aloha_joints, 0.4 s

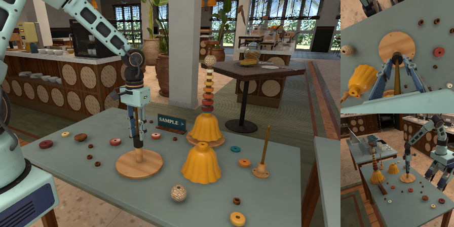R joints -31 38 -44 112 38 45 151, 483 -30 145, 0 0 -100, 10 99 0, 36. Torso joints 332. Base. Camera -106 -493 524, 81 44 -38, 48 -88 0
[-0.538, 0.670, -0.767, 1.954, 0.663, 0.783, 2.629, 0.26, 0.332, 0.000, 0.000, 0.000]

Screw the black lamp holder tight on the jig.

[-0.535, 0.668, -0.763, 1.953, 0.659, 0.782, 2.615, 0.37, 0.332, 0.000, 0.000, 0.000]
